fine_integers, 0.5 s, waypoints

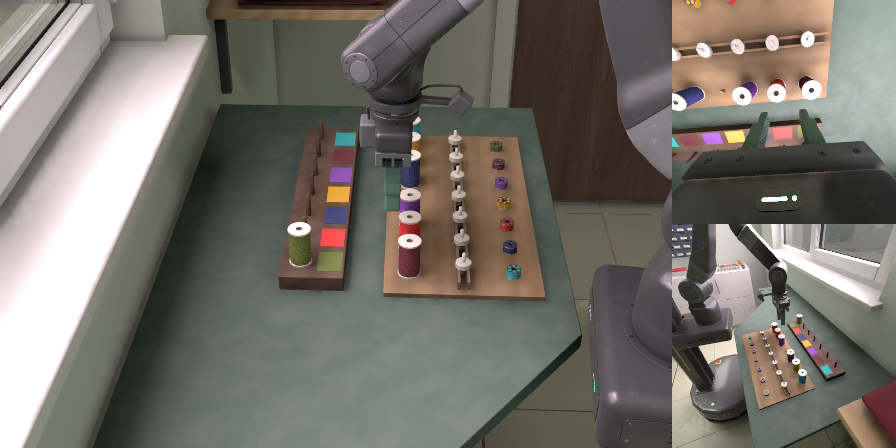R 445 -191 112, 0 1 -100, -11 99 0, 43. Camera 308 893 813, 16 -81 -57, -98 -18 -2
44481,-19082,11185,-1737,31320,77,4340

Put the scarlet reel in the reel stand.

42170,-20278,8976,-1730,31342,20,4340
